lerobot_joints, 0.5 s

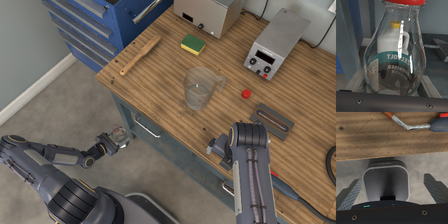R joints -24 22 4 87 -19 81 33, 436 -92 943, 0 0 -100, 0 -100 0, 110. L joints 95 82 26 105 -82 -45 -31, 376 388 503, 94 -8 -34, -9 -100 0, 71. Torso joints 353. Camera 186 -63 1683, 33 26 -90, 62 -78 0
{"right_j1.pos": -24.2, "right_j2.pos": 22.0, "right_j3.pos": 3.8, "right_j4.pos": 87.5, "right_j5.pos": -19.3, "right_j6.pos": 80.8, "right_j7.pos": 32.8, "right_grip.pos": 100, "left_j1.pos": 94.6, "left_j2.pos": 82.2, "left_j3.pos": 25.8, "left_j4.pos": 104.5, "left_j5.pos": -81.9, "left_j6.pos": -44.6, "left_j7.pos": -31.1, "left_grip.pos": 64, "t1.pos": 353.2}

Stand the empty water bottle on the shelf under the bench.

{"right_j1.pos": -24.4, "right_j2.pos": 21.9, "right_j3.pos": 3.8, "right_j4.pos": 86.9, "right_j5.pos": -19.2, "right_j6.pos": 81.6, "right_j7.pos": 32.7, "right_grip.pos": 100, "left_j1.pos": 94.7, "left_j2.pos": 81.7, "left_j3.pos": 25.9, "left_j4.pos": 105.3, "left_j5.pos": -81.5, "left_j6.pos": -44.6, "left_j7.pos": -31.4, "left_grip.pos": 57, "t1.pos": 301.7}
